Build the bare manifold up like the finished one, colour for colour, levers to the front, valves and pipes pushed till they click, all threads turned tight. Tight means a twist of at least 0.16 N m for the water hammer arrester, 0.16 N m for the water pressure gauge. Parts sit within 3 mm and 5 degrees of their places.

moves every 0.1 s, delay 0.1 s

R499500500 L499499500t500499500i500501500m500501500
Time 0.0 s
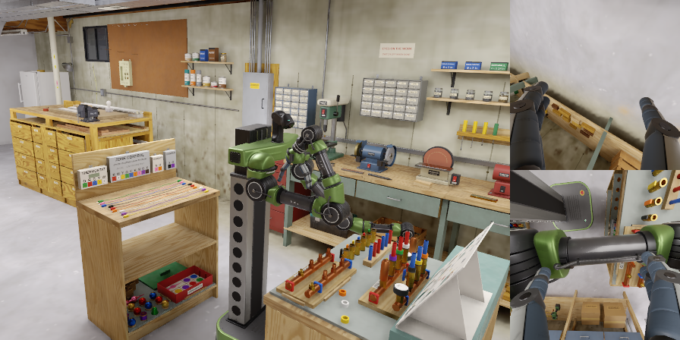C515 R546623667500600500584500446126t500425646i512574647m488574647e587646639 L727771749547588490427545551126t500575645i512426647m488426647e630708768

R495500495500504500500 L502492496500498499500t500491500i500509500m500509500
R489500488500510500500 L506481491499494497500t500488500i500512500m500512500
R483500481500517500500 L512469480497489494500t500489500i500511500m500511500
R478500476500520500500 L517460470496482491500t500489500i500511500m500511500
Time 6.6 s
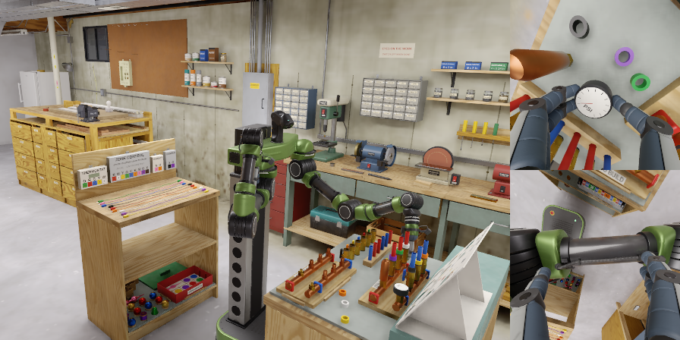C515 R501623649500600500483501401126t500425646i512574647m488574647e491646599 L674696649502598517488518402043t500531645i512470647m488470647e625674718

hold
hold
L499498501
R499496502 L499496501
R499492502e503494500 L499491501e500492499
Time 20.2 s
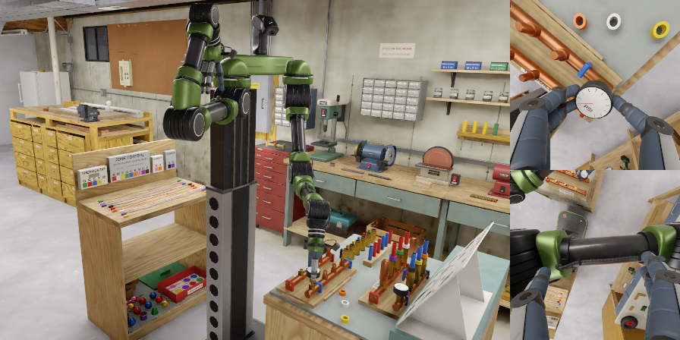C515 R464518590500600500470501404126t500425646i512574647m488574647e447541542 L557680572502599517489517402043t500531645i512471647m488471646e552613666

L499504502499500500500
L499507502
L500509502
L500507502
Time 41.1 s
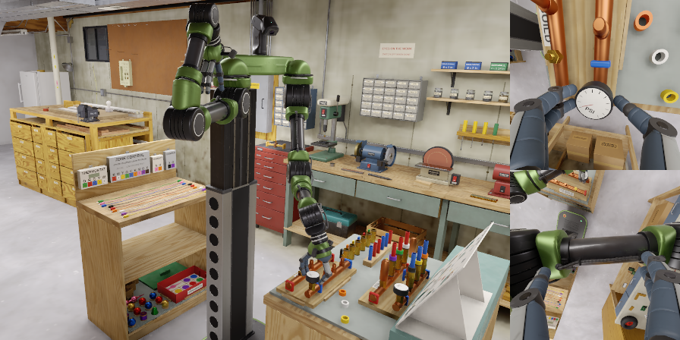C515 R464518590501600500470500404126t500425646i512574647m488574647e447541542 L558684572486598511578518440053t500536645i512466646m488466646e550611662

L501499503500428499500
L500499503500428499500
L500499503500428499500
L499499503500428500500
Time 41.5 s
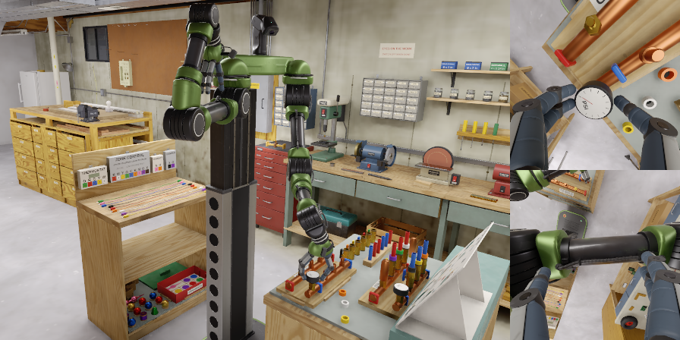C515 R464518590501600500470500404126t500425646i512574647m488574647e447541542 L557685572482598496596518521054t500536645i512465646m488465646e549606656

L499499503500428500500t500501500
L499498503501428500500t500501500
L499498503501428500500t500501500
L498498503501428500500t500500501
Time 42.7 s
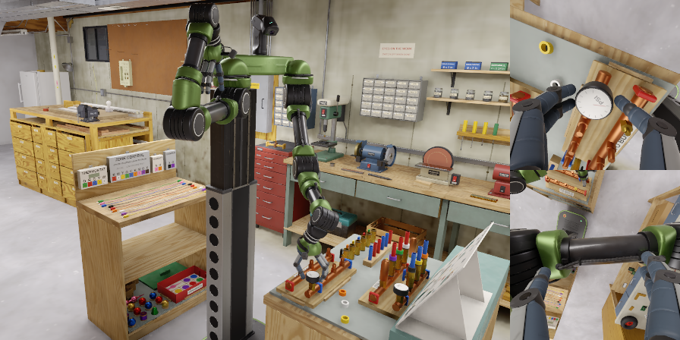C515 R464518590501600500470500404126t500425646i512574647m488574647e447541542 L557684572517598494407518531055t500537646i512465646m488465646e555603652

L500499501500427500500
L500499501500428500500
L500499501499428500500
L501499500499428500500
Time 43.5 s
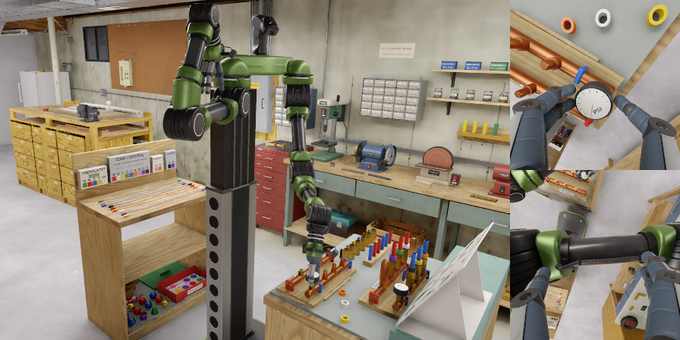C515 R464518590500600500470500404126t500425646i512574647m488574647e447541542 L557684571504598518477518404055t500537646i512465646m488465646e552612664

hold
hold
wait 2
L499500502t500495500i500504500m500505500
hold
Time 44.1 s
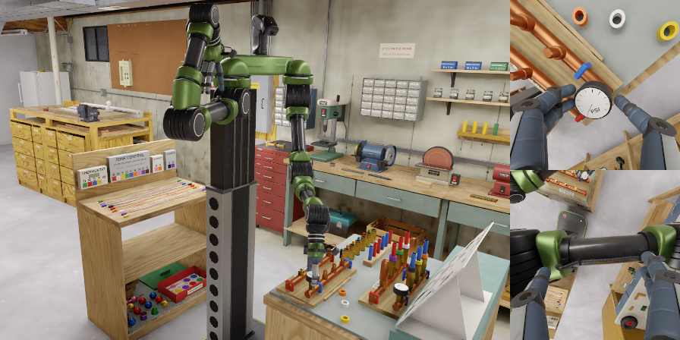C515 R464518590501600500470501404126t500425646i512574647m488574647e447541542 L557684571501598517493517402055t500537646i512465646m488465646e552613665

L499500502500501500500t500495500i500505500
Lt500495500i500504500m500505500
L500499502500501500500t500499500i500504500m500500501
L500499502500503500500t500496499i500502500m500502500
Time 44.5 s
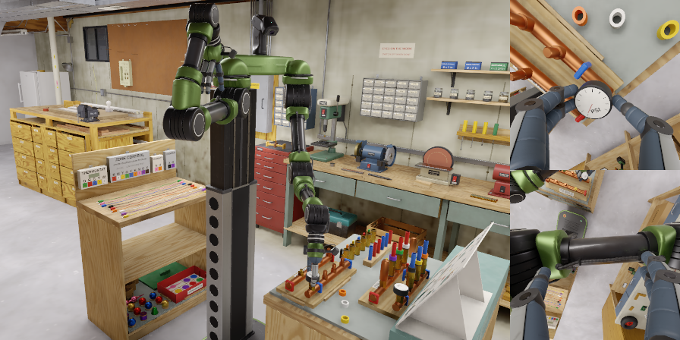C515 R464518590501600500470500404126t500425646i512574647m488574647e447541542 L557685571501598517493517402047t500533646i512468646m488469646e552613665

L500499502500513500500t500489497i500507499m500507498
L499499502500527500500t500483495i500511498m500512497
L499499502500545500500t500483495i500512497m500512497
L498498503500559500500t500483495i500513497m500513497
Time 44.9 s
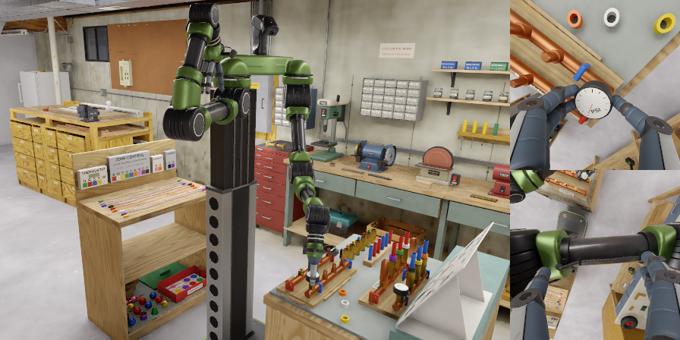C515 R464518590501600500470501404126t500425646i512574647m488574647e447541542 L557685571504598517479518404044t500531645i512469646m488470646e552612664

L498498503500568500500
L499498504500571500500
L499498504500571501500
L500498504500571501500
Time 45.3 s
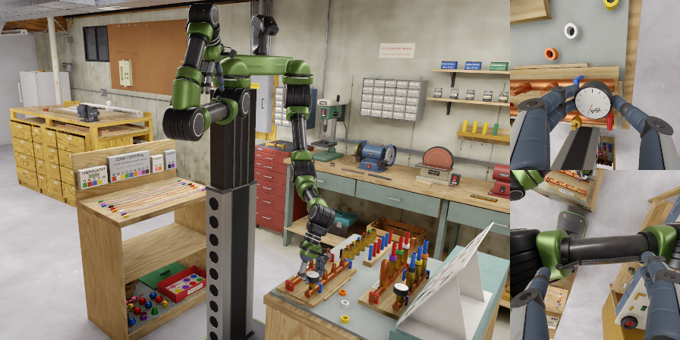C515 R464518590501600500470501404126t500425646i512574647m488574647e447541542 L557685572515598510420518444044t500531645i512470646m488470646e554610661

L500498504500571501500
L501498504500572500500
L501498503501572500500
L502498503501572500500
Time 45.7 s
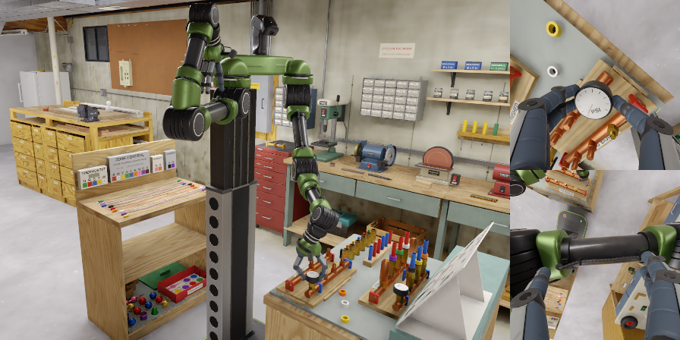C515 R464518590501600500470500404126t500425646i512574647m488574647e447541542 L557685572517598494404518523044t500531645i512470646m488470646e555605655

L502498503501571500500
L502498503501571500500
L502498502500571499500
L503498502500571499500
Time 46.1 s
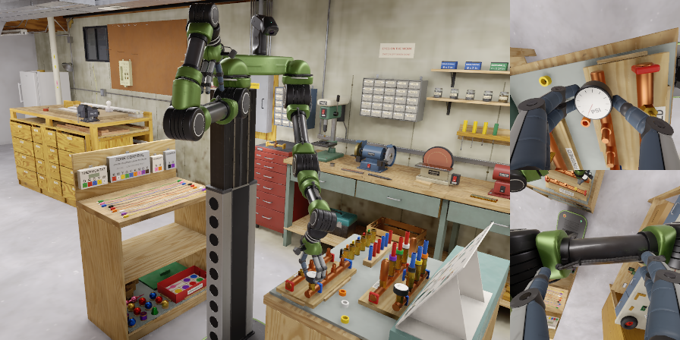C515 R464518590501600500470500404126t500425646i512574647m488574647e447541542 L557685572507598484455518588044t500531645i512470646m488471646e554599648

L503498501500571499500
L502498501500572499500
L502498500500572499500
L502498500500572499500
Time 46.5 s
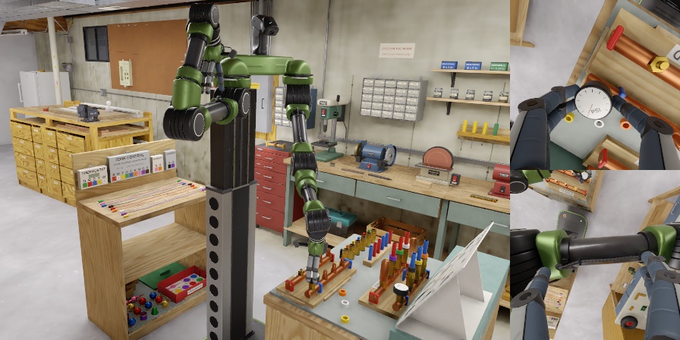C515 R464518590501600500470500404126t500425646i512574647m488574647e447541542 L557685573492598484537518591044t500531645i512470646m488471646e551598648

L501498499499571499500
L501498499499571499500
L500498499499571499500
L500498499499571499500
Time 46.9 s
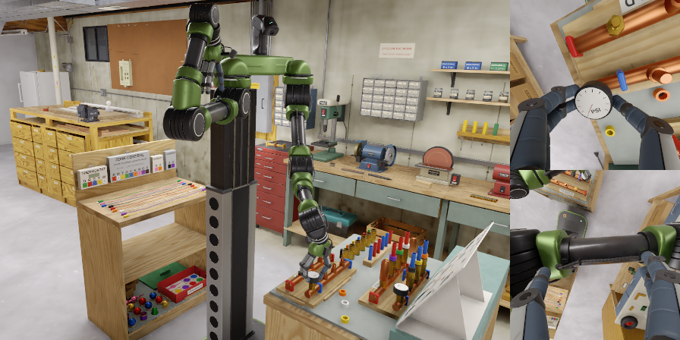C515 R464518590500600500470501404126t500425646i512574647m488574647e447541542 L558685572482598495593518532044t500531645i512470646m488471646e549604653

L499498499499571500500
L499498499499571500500
L499498500499571500500
L498498500499569500500
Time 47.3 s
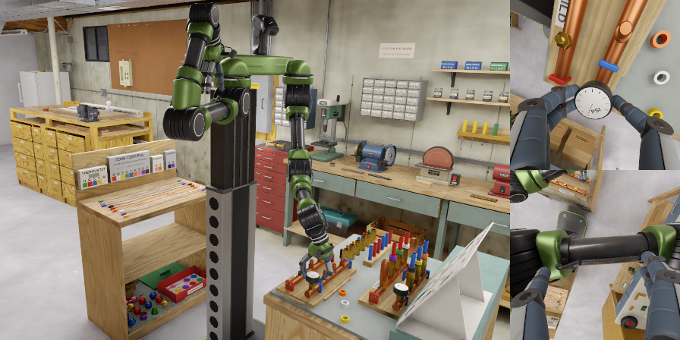C515 R464518590500600500470501404126t500425646i512574647m488574647e447541542 L558685572485598510585518450044t500531645i512470646m488471646e549609660

L498498500499558500500
L499498501499544500500
L499498501499526501500
hold
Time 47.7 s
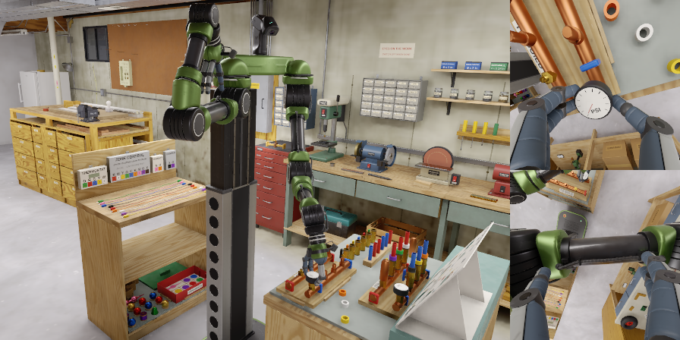C515 R464518590501600500470501404126t500425646i512574647m488574647e447541542 L557685572496598517531518407044t500531645i512470646m488470646e550612664

hold
hold
hold
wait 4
L500497501t500492499i500506499m500506499
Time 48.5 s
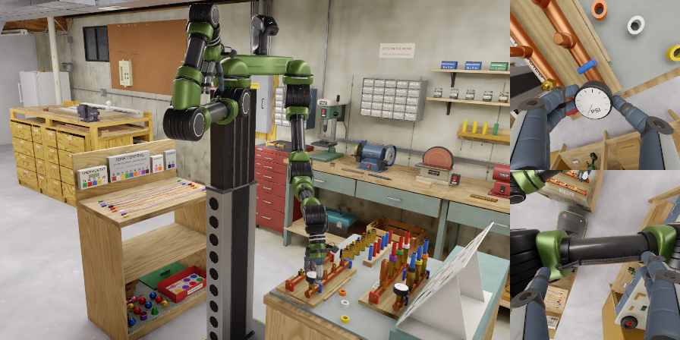C515 R464518590500600500470501404126t500425646i512574647m488574647e447541542 L557685571497598517521518404044t500531645i512470646m488470646e551612664

L500496501500498500500t500499500i500501500m500501500
L500497501500492500500t500502500i500499500m500499500
L500498501500481500500t500503500i500497500m500497500
L501499502500463500500t500504500i500496500m500496500
L501500503500445500500
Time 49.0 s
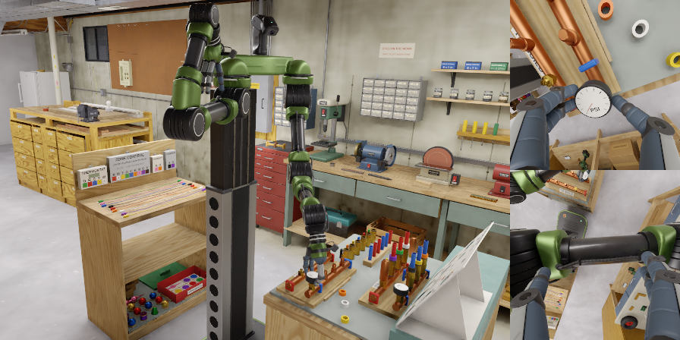C515 R464518590500600500470500404126t500425646i512574647m488574647e447541542 L557684571494598517534518407049t500534645i512468647m488468647e551612664

L502500503500433499500t500502500i500497500m500497500
L501499503500429499500t500501500
L501499503500428499500t500501500
L500499503500428499500
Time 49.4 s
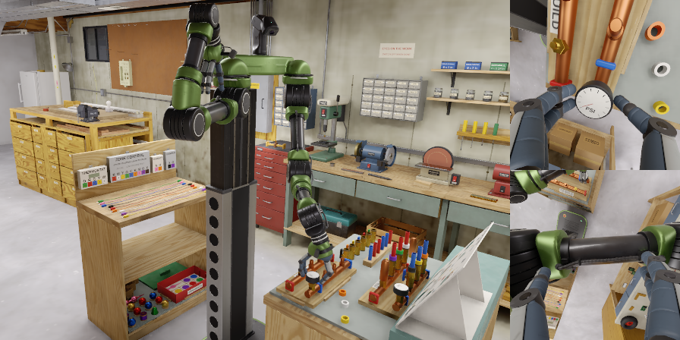C515 R464518590500600500470500404126t500425646i512574647m488574647e447541542 L557685572484598508589518458054t500536645i512465647m488465647e549610661

L500499503500427499500
L500498503500427500500
L500499503500428500500
L499499503500428500500
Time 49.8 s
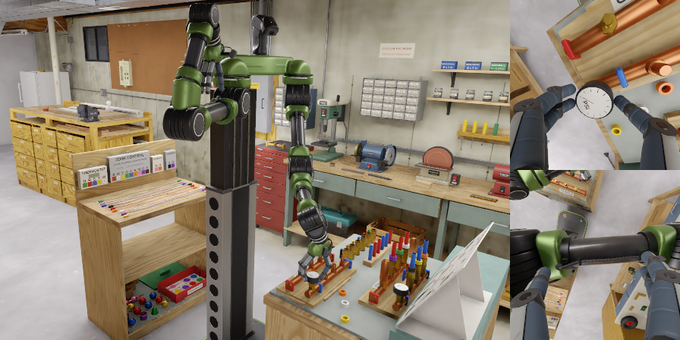C515 R464518590501600500470500404126t500425646i512574647m488574647e447541542 L557685572483598493589518541055t500537645i512464647m488465647e549604654

L499499503501428500500
L499498503501428500500
L499498503501428500500
L498498503500428500500
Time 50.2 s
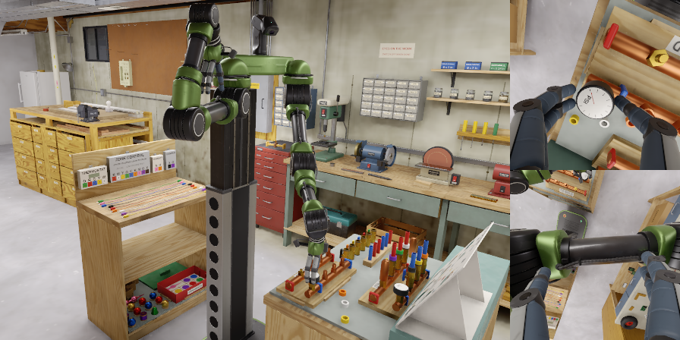C515 R464518590501600500470500404126t500425646i512574647m488574647e447541542 L557685572495598483526518595055t500537645i512464647m488465647e551598647

L498499503500428500500
L498499502500428500500
L499499501500428501500
L499498501500428501500
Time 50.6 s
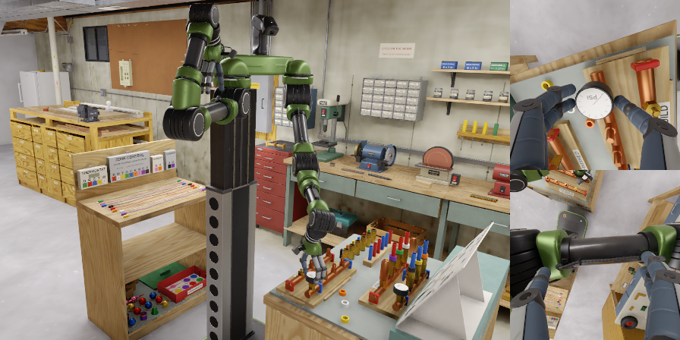C515 R464518590501600500470500404126t500425646i512574647m488574647e447541542 L557685572510598485445518581055t500537645i512464647m488465647e554599648

L499499501500428501500
L499499500500428500500
L499499500500428500500
L500499500500428500500
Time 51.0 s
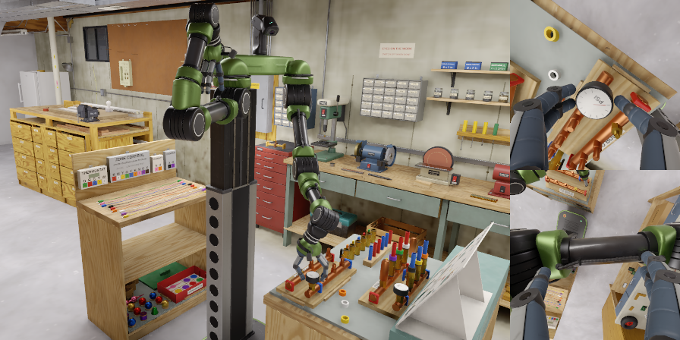C515 R464518590500600500470500404126t500425646i512574647m488574647e447541542 L557685572518598498402518510055t500537645i512464647m488465647e555604654

L500499501499428500500
L501499501499428500500
L500499501499428500500
L501499500499430500500
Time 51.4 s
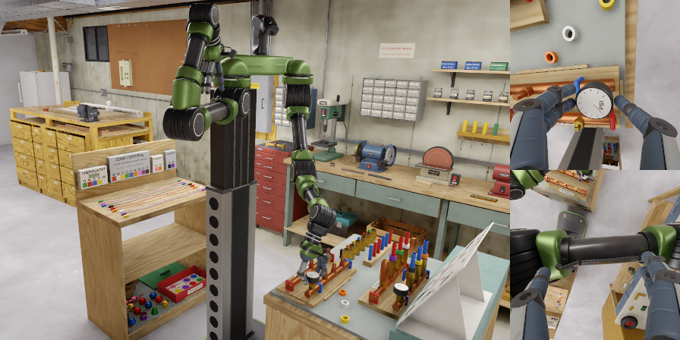C515 R464518590501600500470501404126t500425646i512574647m488574647e447541542 L557685572513598513429518432055t500537645i512464647m488465647e554610661

L500499500499441500500
L500499500499456500500
L499499501499474500500
hold
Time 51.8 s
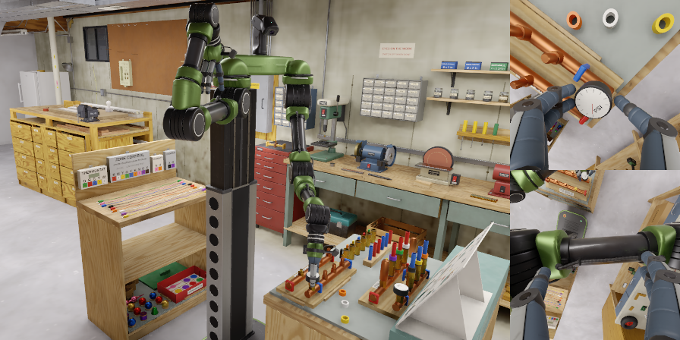C515 R464518590501600500470500404126t500425646i512574647m488574647e447541542 L557684571502598518487518402055t500537645i512464647m488465647e552612664

hold
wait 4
L500500502
hold
hold
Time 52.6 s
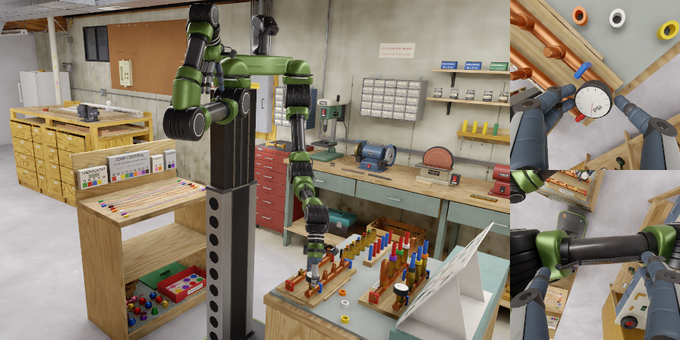C515 R464518590501600500470500404126t500425646i512574647m488574647e447541542 L557685571502598517493517402055t500537645i512464647m488465647e552613665

L500500502
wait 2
Lt500496500i500504500m500504500
L500500501t500495500i500505500m500505500
L500500501500501500500i500505500m500505500
L500499501t500495500i500505500m500505500
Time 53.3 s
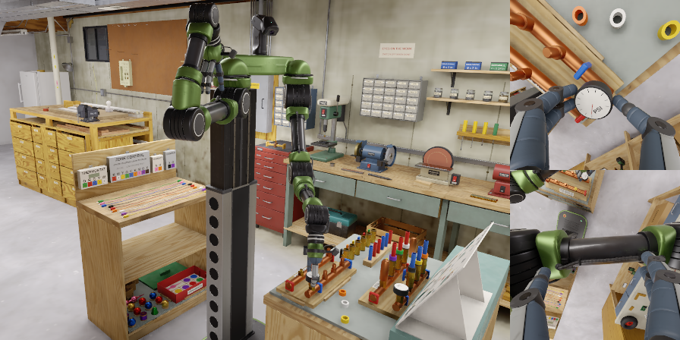C515 R464518590501600500470500404126t500425646i512574647m488574647e447541542 L557685571502598517493517402049t500533645i512468647m488468647e552613665

Lt500500501i500501500m500501500
L500499502500503500500t500492499i500507499m500507499
L499499502500511500500t500483495i500513497m500513497
L499499502500522500500t500475492i500519495m500519495
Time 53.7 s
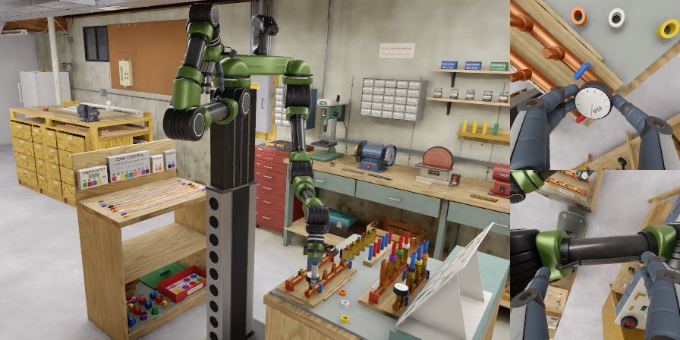C515 R464518590501600500470500404126t500425646i512574647m488574647e447541542 L557685571502598517491518402045t500532646i512469647m488469647e552612665

L499498502500537500500
L499498503500549500500t500476492i500520495m500520495
L498498503500557500500
L499498503500560500500m500519495
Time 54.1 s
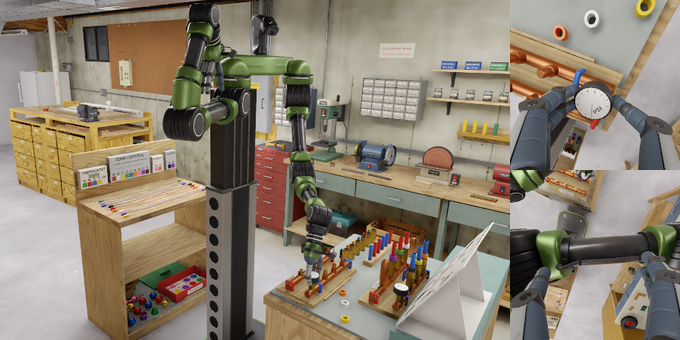C515 R464518590501600500470501404126t500425646i512574647m488574647e447541542 L557685572510598515449518416043t500531645i512470647m488471647e553612664

L499498503500560501500i500519495
L499498504500560501500
L500498504500560501500
L500498504500558500500
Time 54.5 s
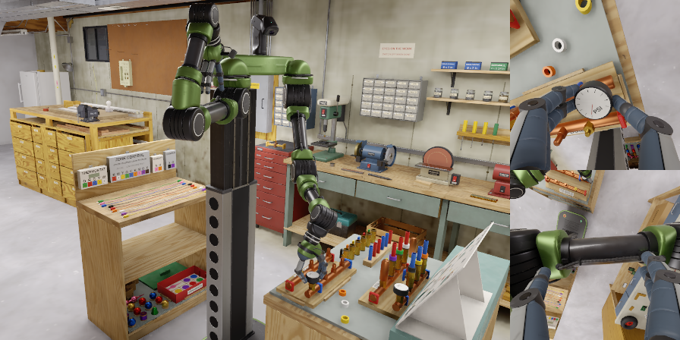C515 R464518590501600500470500404126t500425646i512574647m488574647e447541542 L557685572517598505406518471043t500531645i512470647m488471647e554609660

L500498503500549500500
L500498503501537500500
L500498502500523500500
hold
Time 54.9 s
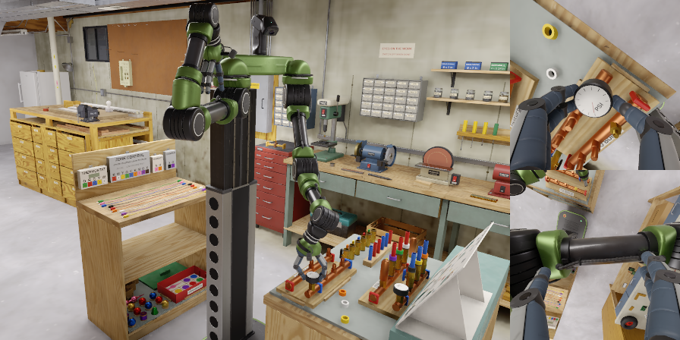C515 R464518591501600500471500404126t500425646i512574647m488574647e447541542 L557685573516599495404517523042t500530645i512469647m488472647e555605655

Li500522493m500517495
hold
L500499498500502499500
hold
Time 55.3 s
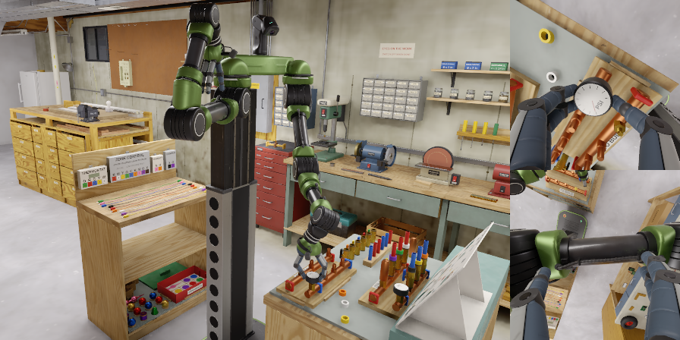C515 R464518591500600500471500404126t500425646i512574647m488574647e447541542 L557685573516599495406516528042t500529644i512468647m488473646e555604654

hold
L500498497t500483496i500518496m500512497
Lt500494499i500506499m500504499
Lt500501500i500499500m500499500
L500498497499500499500t500502500i500498500m500498500
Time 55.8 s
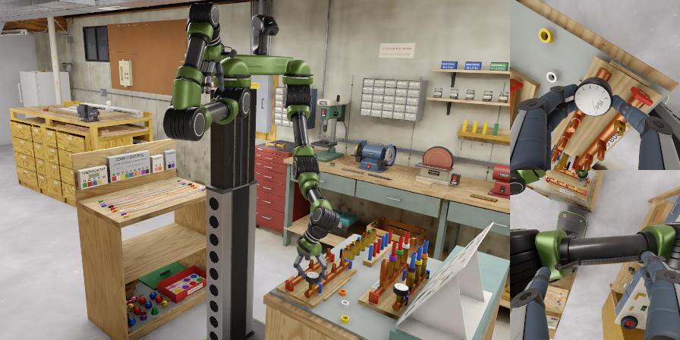C515 R464518591500600500470500404126t500425646i512574647m488574647e447541542 L557685573516599495406516529043t500530645i512468647m488472646e555604654

L500496498499493499500t500503500i500497500m500497500
L500493499500484499500t500503500i500496500m500497500
L500488500500471499500t500504501i500497500m500494500
L500484501500462499500t500504501m500494500
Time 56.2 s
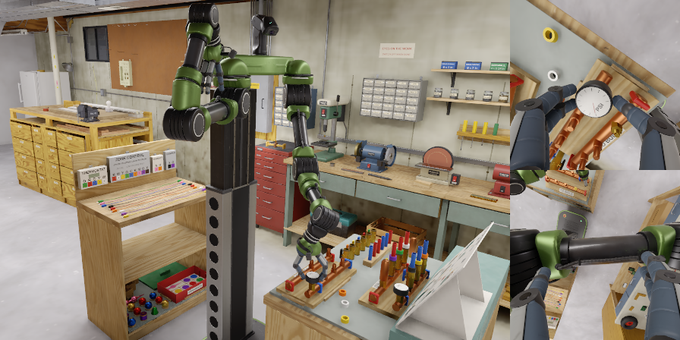C515 R464518590501600501470501404126t500425646i512574647m488574647e447541542 L557684572517599497403517519050t500534645i512465647m488468647e555605654

L500482502500456500500m500496500
L501482502500456500500t500501500m500499500
L508483506500467500500
L517485512500479500500
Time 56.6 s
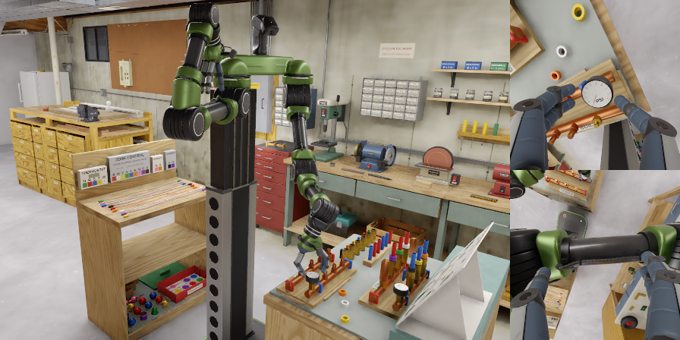C515 R464518591500600500470500404126t500425646i512574647m488574647e447541542 L557678572517598506407518469056t500537645i512464647m488464647e555609659

L530491522500488500500
L541496529500490499500
L548500534500490499500
L550501536501489499500
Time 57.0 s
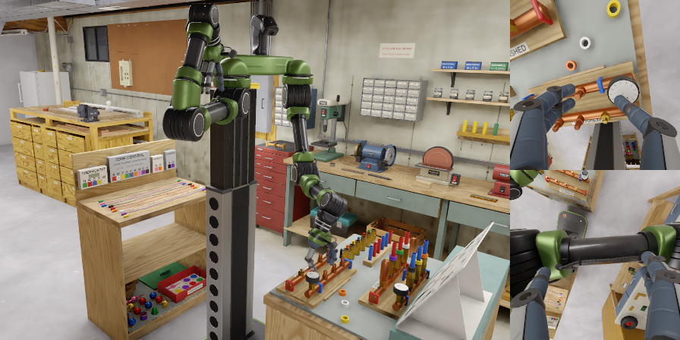C515 R464518590501600500470501404126t500425646i512574647m488574647e447541542 L568675579516598509413518453056t500537645i512464647m488464647e557613666

L550501536501489499500
L550501536501489499500
L550501535501489499500
L550501535501489499500
